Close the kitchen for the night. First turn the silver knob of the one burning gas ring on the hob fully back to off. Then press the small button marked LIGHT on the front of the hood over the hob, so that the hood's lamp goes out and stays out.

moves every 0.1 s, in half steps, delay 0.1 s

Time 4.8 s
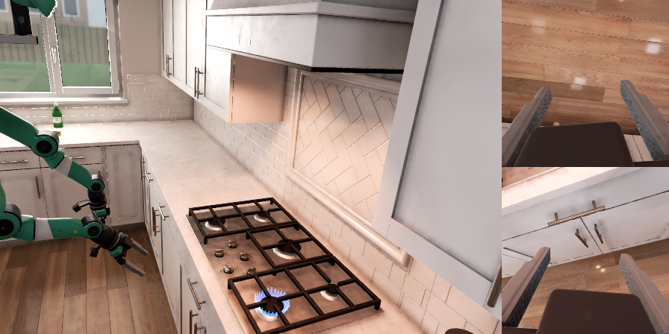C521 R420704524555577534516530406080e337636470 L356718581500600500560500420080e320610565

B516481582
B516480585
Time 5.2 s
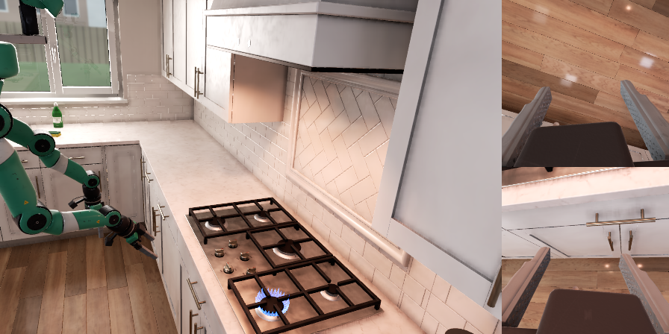C521 R422704550546577545537530412080e353636478 L346718590500600500577500436080e315610567

B517479589
B517479588
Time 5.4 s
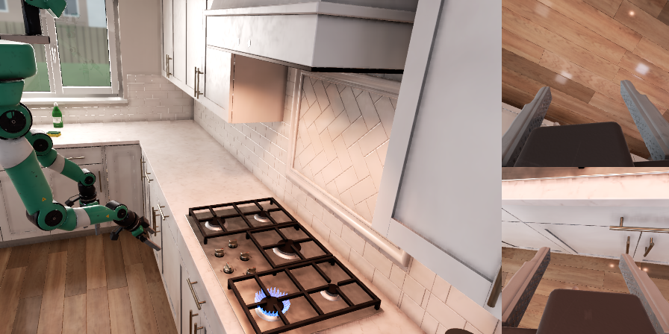C521 R420705563540577551547530417080e360636484 L340718594500600500584500446080e312610567

B516480586
B515481583
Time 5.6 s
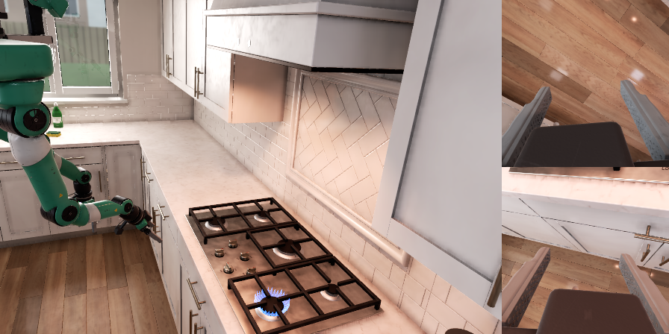C521 R417704577533577555557530424080e367636491 L333718598500600500590500457080e309610567

B514482578
B514482573
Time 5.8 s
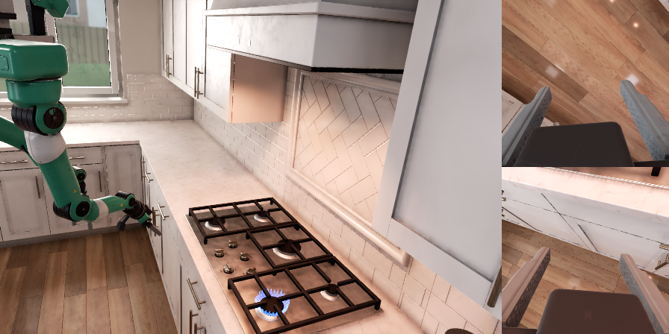C521 R412705589527577558566530431080e373636498 L327718600500600500595500467080e306610567

B512484566
B511486559
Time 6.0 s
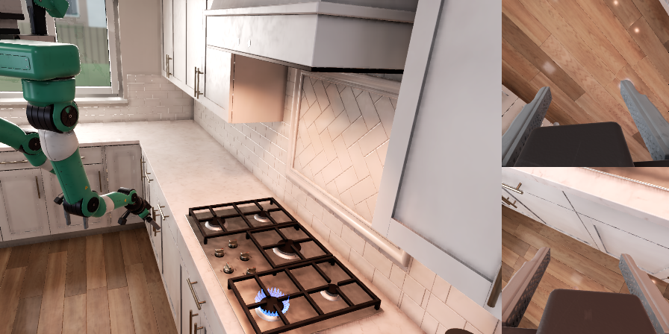C521 R407705599521577561572530438080e377636505 L321718602500600500597500477080e303610567

B509488551
B508489543
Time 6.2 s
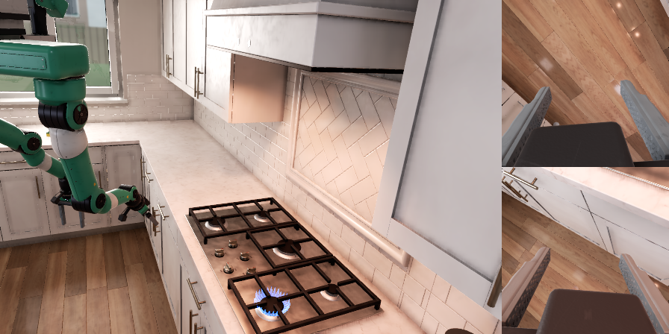C521 R402705607516577562577530444080e380636511 L316718602500600500599500485080e301610566

B506492533
B504494524
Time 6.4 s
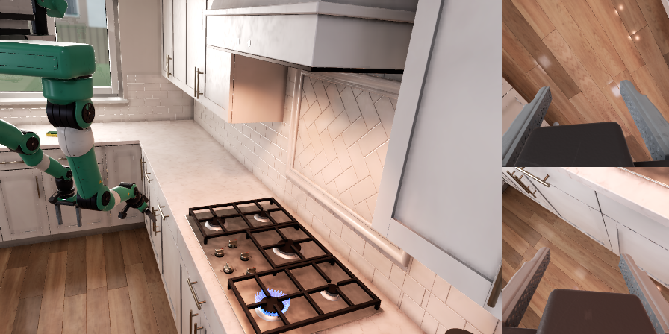C521 R398704612512577563580530448080e382636515 L313718603500600500600500490080e300610566

B502497514
hold
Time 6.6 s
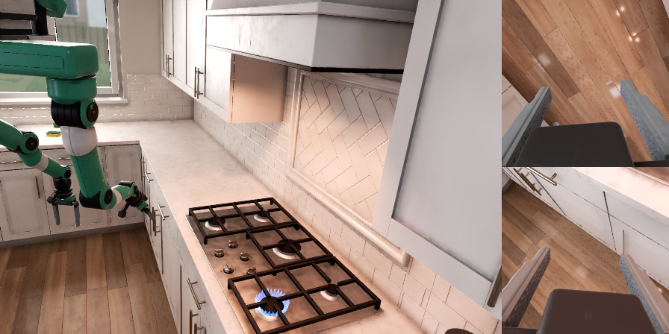C521 R396704614510577563582530451080e383636518 L311718603500600500600500493080e299610565

hold
hold
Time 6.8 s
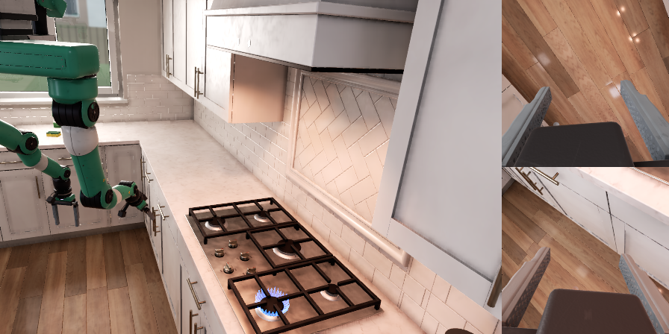C521 R396704615510577563582530451080e383636519 L310718603500600500600500494080e299610565

hold
hold
R523496484499502497500
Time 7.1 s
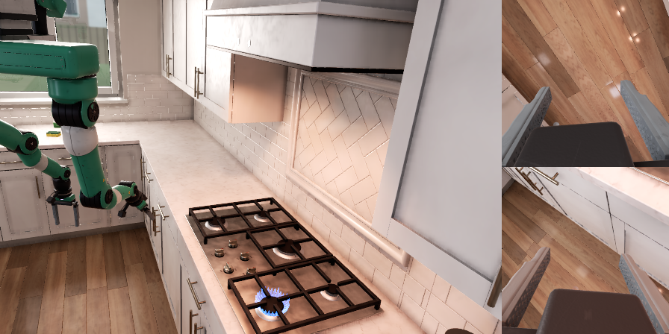C521 R396704615510577564582530451080e383636518 L311718603500600500600500494080e299610565

R547494469498504496500
R582490447497508493500
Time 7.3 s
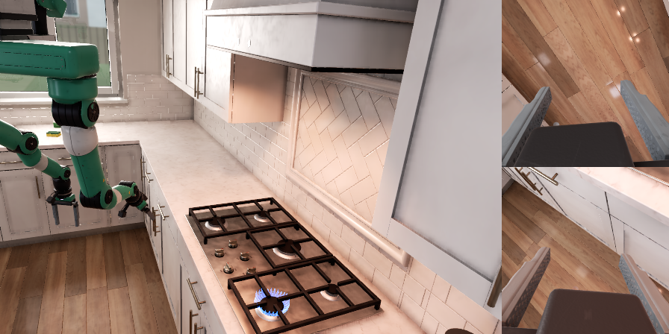C521 R397704614510577563582530451080e383636518 L310718603500600500600500494080e299610565

R604486436496510492500
R617484427497514491500
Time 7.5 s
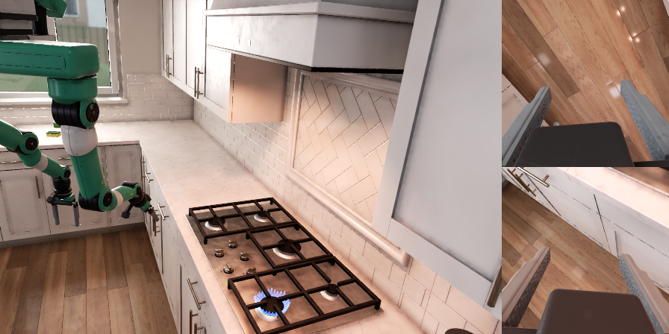C521 R404703610513577563581528449080e384637515 L311718603500600500600500494080e299610565

R622484424495516489500
R623484422497516491500
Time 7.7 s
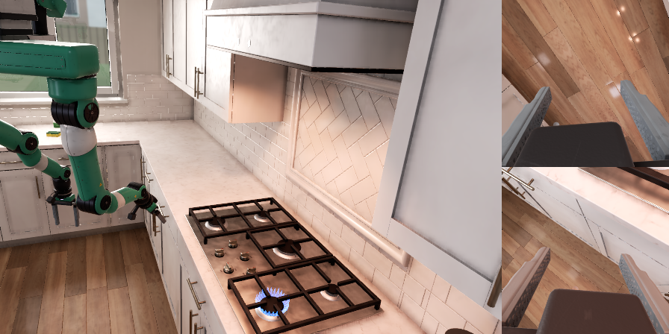C521 R413702604517577561580526446080e384638511 L311718603500600500600500494080e299610565

R625484420497516491500
R626482421497516491500
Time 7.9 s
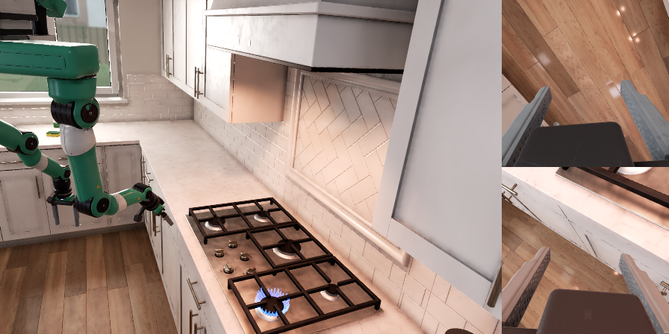C521 R423701598521577560578523442080e384638509 L311718603500600500600500494080e299610565

R625484420495518489474
R626484421496518488500
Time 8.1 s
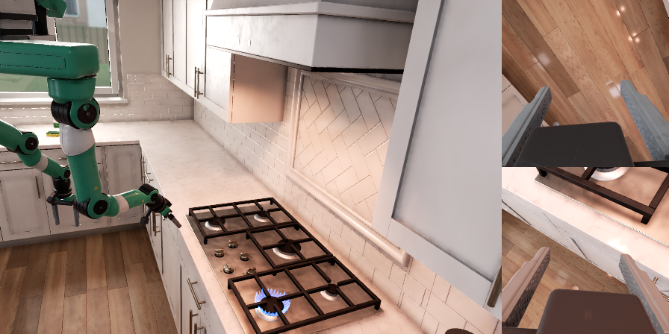C521 R433699591525577558576521439080e384638507 L311718603500600500600500494080e299610565

R625484420496518488500
R626482421496516488500
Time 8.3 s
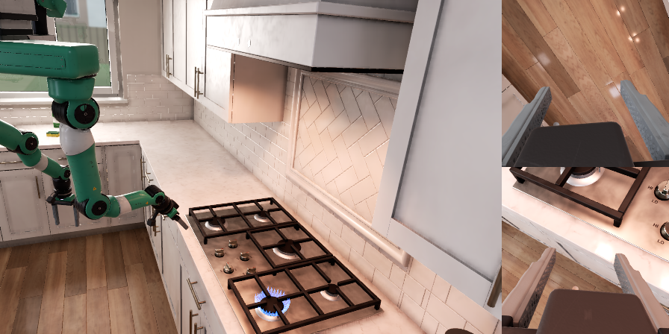C521 R443698585530577556574519435060e384638506 L311718603500600500600500494080e299610565

R625482420496514488500
R626482419495512487500
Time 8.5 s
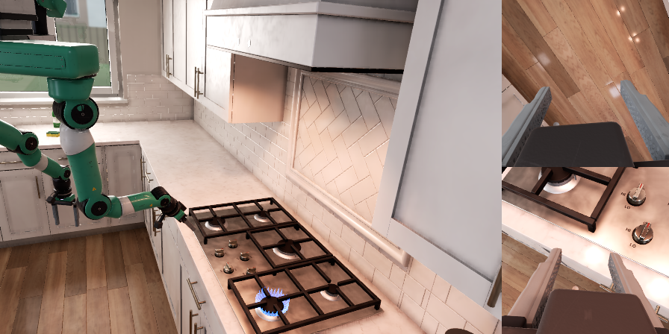C521 R453697579535576554572516432054e386638506 L311718603500600500600500494080e299610565

R626482419495512487500
R626482419493510486500
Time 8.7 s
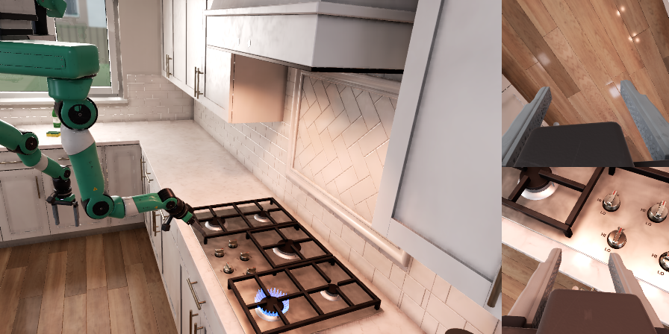C521 R463695573539576553570513430054e388638507 L311718603500600500600500494080e299610565

R623480419493508486500
R623480419491506484500
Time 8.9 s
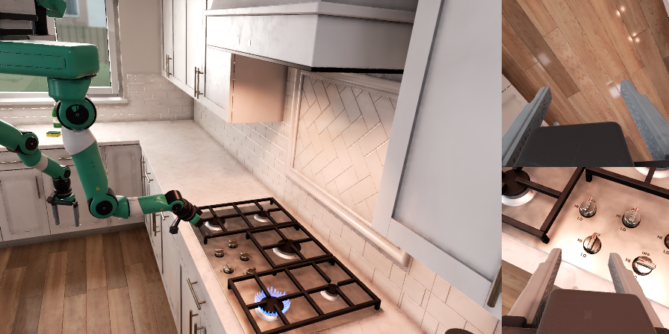C521 R473694566543575551569509428054e392637508 L311718603500600500600500494080e299610565

R620480420490506486500
R603482430490504486500
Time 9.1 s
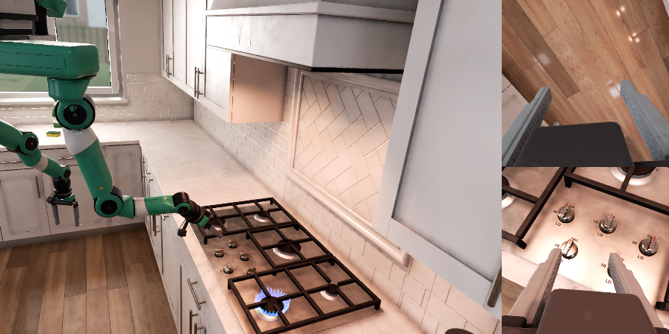C521 R480693562546574549568506427054e397636509 L311718603500600500600500494080e299610565

R582484444492504490500
R550490466495502494500
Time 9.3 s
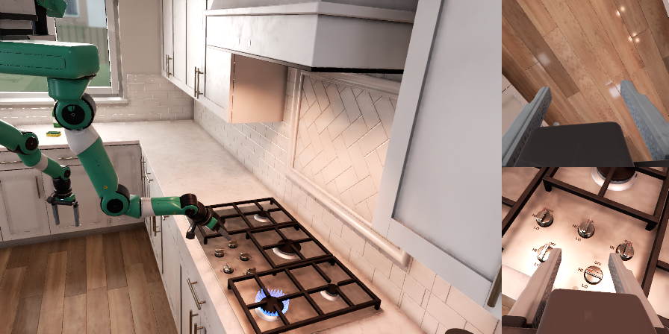C521 R491691554550573546567501426054e402635509 L311718603500600500600500494080e299610565

R526494484
R509498494
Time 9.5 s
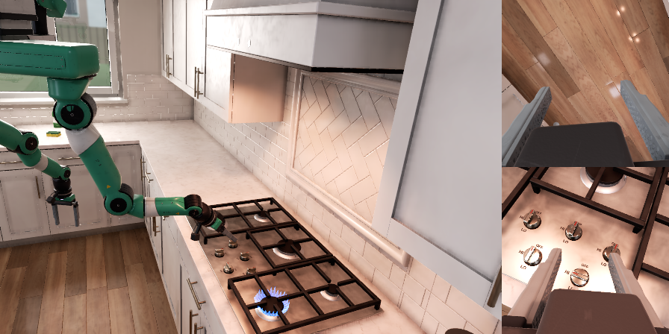C521 R495690552551573545567499426054e405634509 L311718603500600500600500494080e299610565

hold
hold
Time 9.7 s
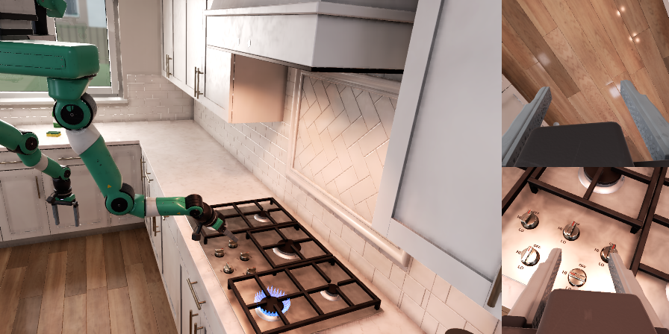C521 R496690551551573545567498426054e406634509 L311718603500600500600500494080e299610565

hold
R500504500 L500504500e500504500
R500516500e497516501 L500514500e500514500
R500532500e497532501 L500532500e500532500
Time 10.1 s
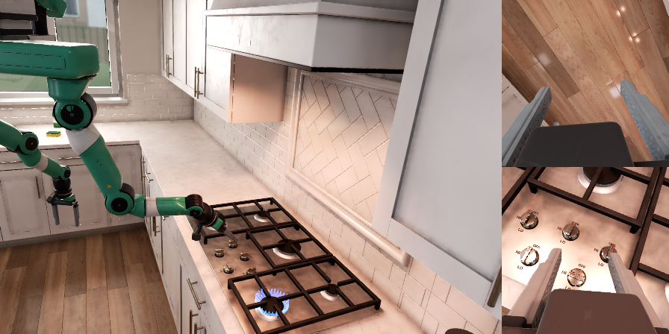C521 R496690551551573545567498426054e406634509 L311718603500600500600500494080e299610565

R500550500e500546500 L500550500e495562487
R500566500e500554500 L500566500e490592469
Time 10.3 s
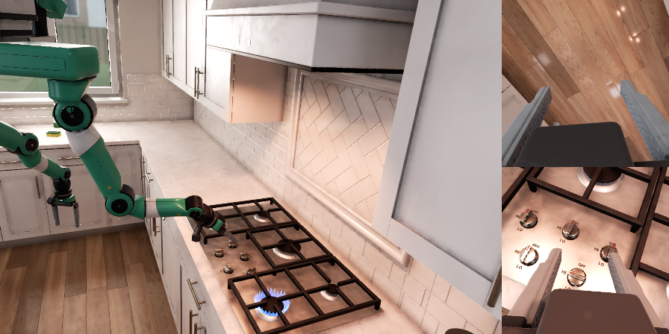C521 R496692551551573545567498426054e406635509 L311720603500600500600500494080e299612565

R500570500e502558501 L500572500e491594470
R500568500e500560500 L500570500e494582481
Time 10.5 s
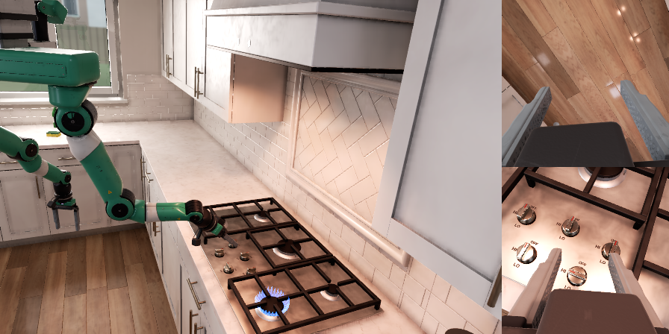C521 R496697551551573545567498426054e406640509 L311725603500600500600500494080e298618563

R500562500e498560499 L501564503e499566494
R500560500e498560499 L501562503e498562499
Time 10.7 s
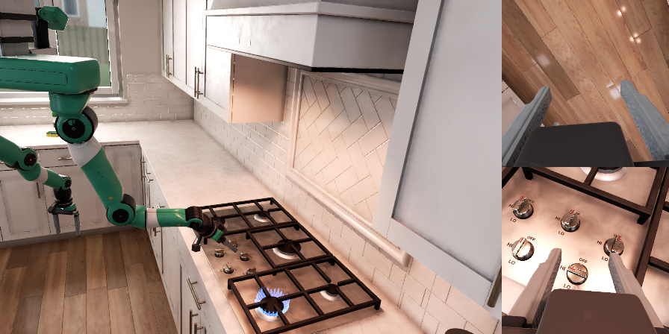C521 R496702551551573545567498426054e407645509 L310731602500600501600500494080e298626561

R500560500e497560501 L501562503e500560500
R500556500e497560501 L501558503e501554506
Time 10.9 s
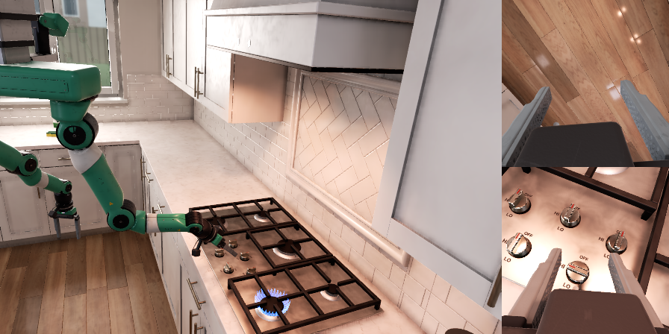C521 R496707551551573545567498426054e406650509 L310736602500600501600500494080e298631561

R500546500e496560499 L502548501e510520531
R500530500e496542499 L502530501e510504531
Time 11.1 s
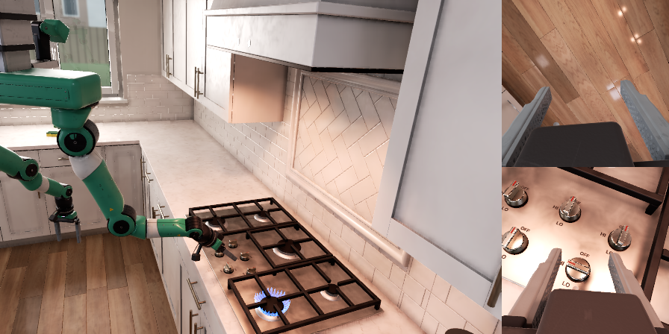C521 R496712551551573545567498426054e406655509 L310741602500600501600500494080e298636561

hold
hold
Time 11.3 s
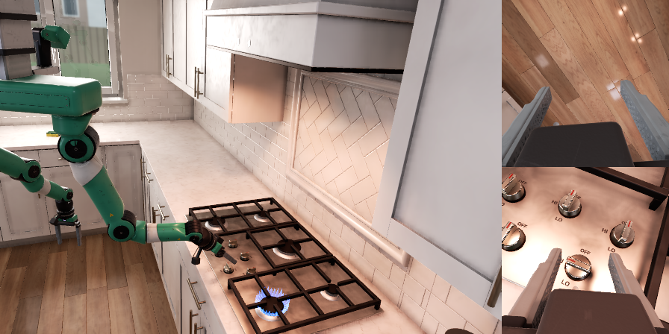C521 R496715551551573545567498426054e406659509 L311744603500600500600500494080e299636564

hold
hold
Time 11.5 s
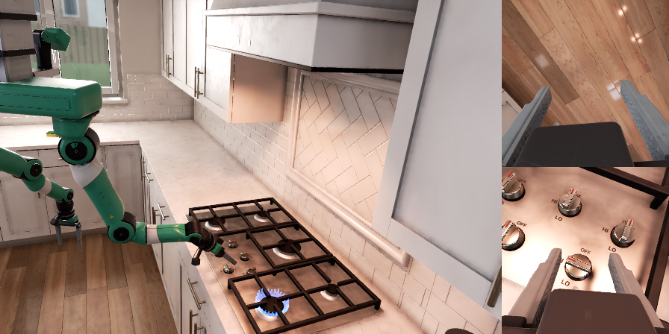C521 R496716551551573545567498426054e406660509 L311744603500600500600500494080e299636565

R499510504500490500500
R500518507498480499500
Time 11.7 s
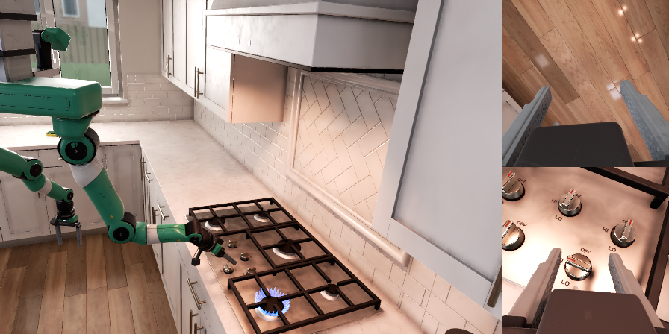C521 R496716551551573545567498426054e406660509 L311744603500600500600500494080e299636565

R502530511497468501500
R502536511496462502500
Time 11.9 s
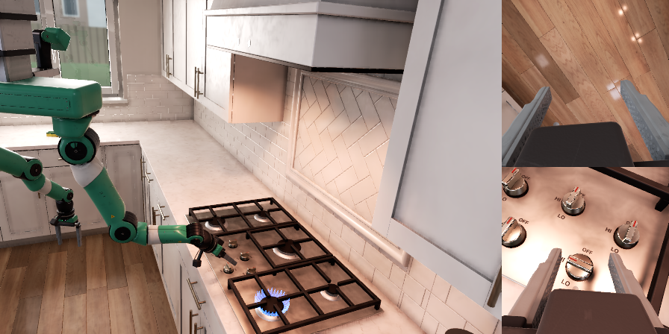C521 R496717552549573547571498430054e407659509 L311744603500600500600500494080e299636565

R502540511496458502500
R502538511496456502500
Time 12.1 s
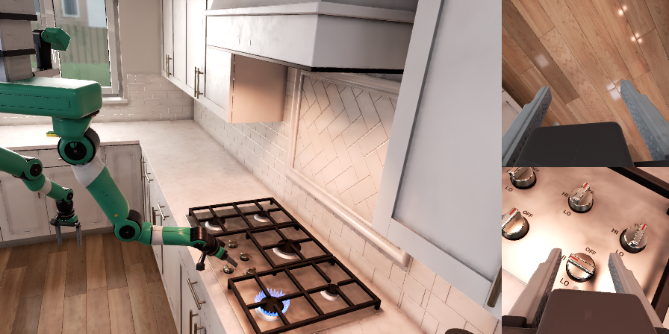C521 R496721553543574551578498438054e411658509 L311744603500600500600500494080e299636565

R500534507496456502500
R498526506494458501493
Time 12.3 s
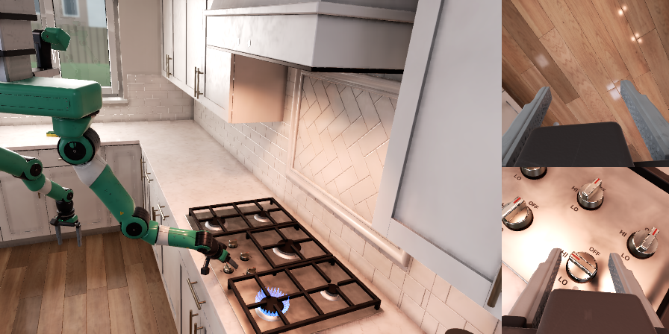C521 R496724554536575556585497448054e417655509 L311744603500600500600500494080e299636565

R496518502494464501500
R493512500496472502500
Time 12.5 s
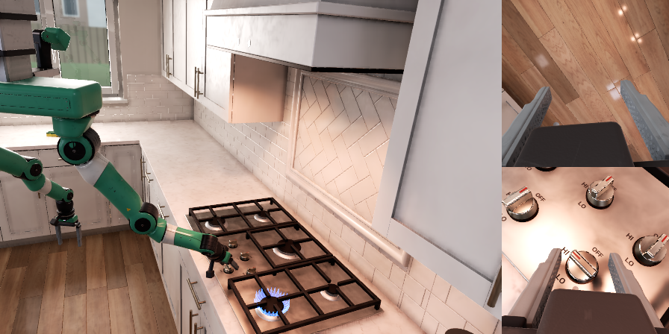C521 R496726554529576559591497459054e424650509 L311744603500600500600500494080e299636565

hold
R497502498499492502500
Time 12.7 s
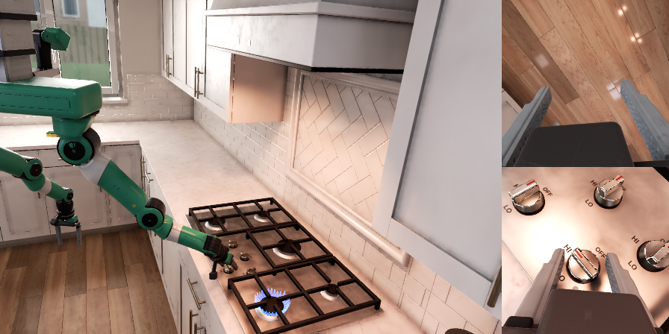C521 R496727554524576560594497466047e430646509 L311744603500600500600500494080e299636565

hold
R500500500500498500484
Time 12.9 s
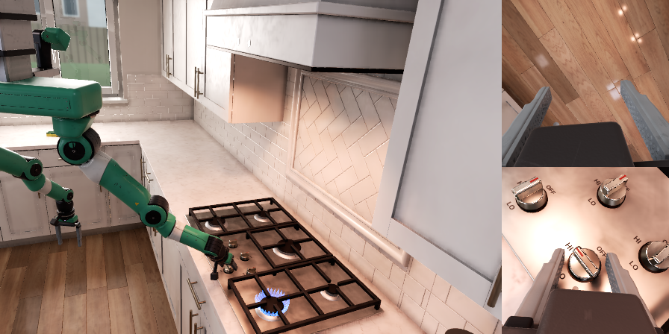C521 R495727554523577560595497468047e433643509 L311744603500600500600500494080e299636565

hold
hold
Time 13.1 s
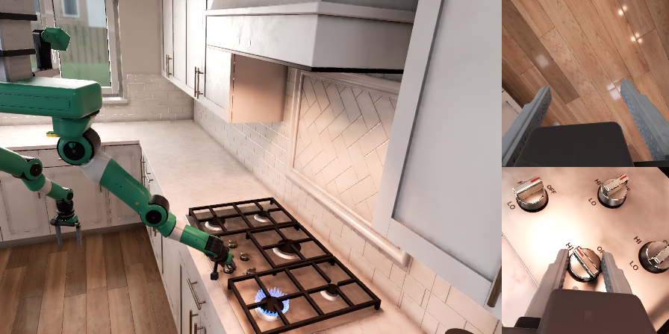C521 R495727554523577560595497468037e434643509 L311744603500600500600500494080e299636565

hold
R500500500500502500500
R503500499500512500490
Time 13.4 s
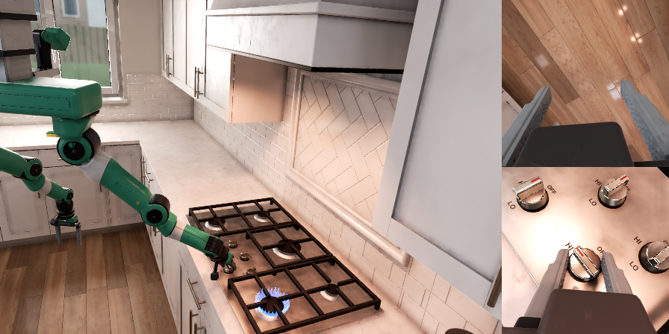C521 R495727554522576560595497468037e434642509 L311744603500600500600500494080e299636565

R503500499500524500500
R503500499500536500500
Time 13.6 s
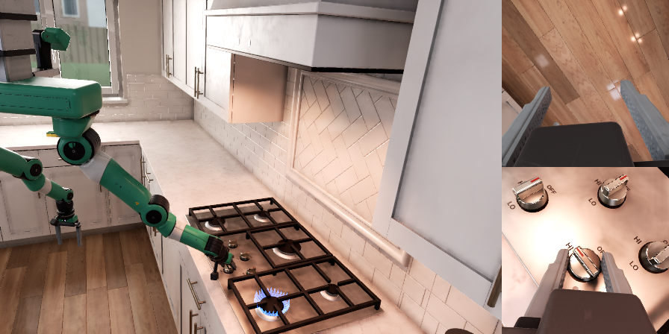C521 R495727554523577560594497467037e433644509 L311744603500600500600500494080e299636565

R503500499500546500500
R503500499503550499500
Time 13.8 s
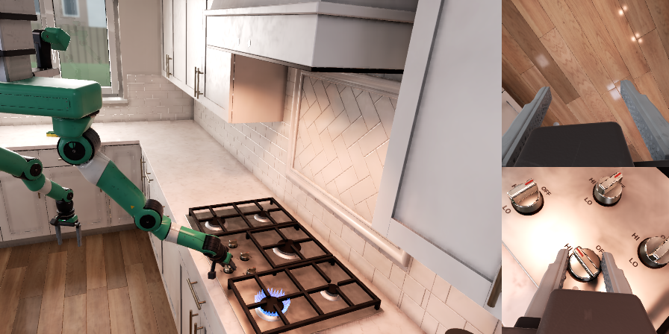C521 R495727554528577558591498459037e427649509 L311744603500600500600500494080e299636565

R503500499503554499500
R503500499503554499500
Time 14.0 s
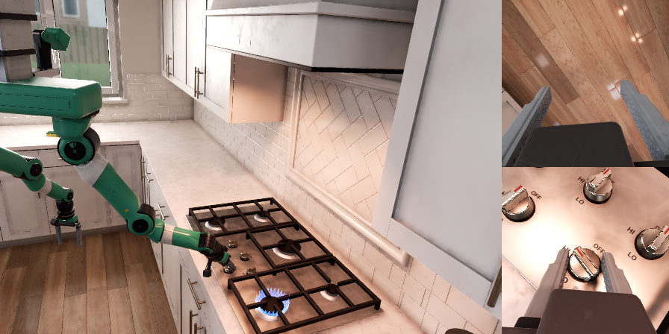C521 R496727554535577553585498447037e421653510 L311744603500600500600500494080e299636565

R503500499502554501500
R501500498503552499500
